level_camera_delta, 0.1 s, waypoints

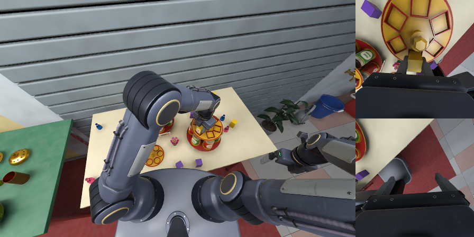R 438 575 134, 0 100 0, 95 0 -33, 110. L 127 606 342, 0 100 -1, 64 -1 -77, 33. Base. Head 0 56. Camera 794, 0 83 56, 100 0 0

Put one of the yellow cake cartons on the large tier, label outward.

R499500500500500501500 L500500500500500500509 B500500500 E495499
